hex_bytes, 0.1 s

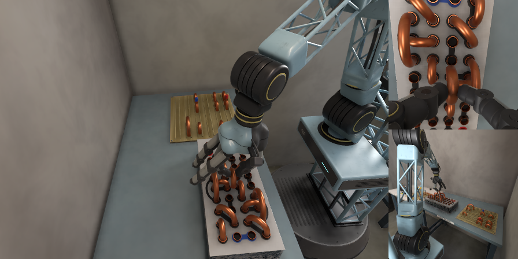R 84 497 389, -11 99 -2, -99 -11 -7, 9, tips 0 -18 175, 30 107 171, 0 15 178, -30 98 176. Base. Camera 694, -3 66 75, 100 5 0

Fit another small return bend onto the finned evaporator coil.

8627FF8B28138047F5FFF800800800800800800800800800800800800800800800
